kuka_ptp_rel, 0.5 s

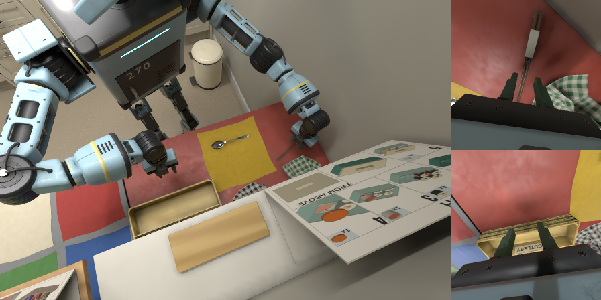R joints 115 43 -118 125 -107 71 -75, 396 -193 135, 16 -6 -99, 34 94 0, 46. L joints 81 22 -60 35 62 -82 -80, 633 328 44, 1 -1 -100, 100 1 1, 34. Torso joints 483. Base. Camera 666 -180 964, -22 24 -94, 66 75 4

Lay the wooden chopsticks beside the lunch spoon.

L: PTP_REL {A1 -0.60, A2 -0.40, A3 0.11, A4 -1.11, A5 -0.17, A6 1.06, A7 -0.64}
L: GRIP(29.8)
